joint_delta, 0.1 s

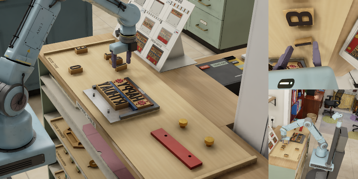R joints -26 33 -21 95 -4 65 64, 575 104 40, -1 -1 -100, 99 16 -1, 60. Torso joints 397. Camera -199 -1320 860, 43 75 -51, 88 -48 3

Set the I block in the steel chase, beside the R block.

R500503501507506488502500
